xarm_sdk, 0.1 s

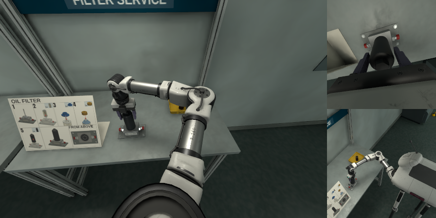R 731 153 140, -1 -1 -100, -5 -100 1, 68. Base. Head -5 44. Camera 251 -7 659, 71 -6 -70, -9 -100 0
arm.set_servo_cartesian([731.3, 152.7, 139.9, 179.2, 0.4, -2.6])
arm.set_gripper_position(522)
base.move(0.0, 0.0, 0.0)
head.move(-5.1, 44.4)

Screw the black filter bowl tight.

arm.set_servo_cartesian([731.1, 152.5, 139.3, 179.9, 0.7, 25.4])
base.move(0.1, 0.0, 0.0)
head.move(-4.9, 44.4)
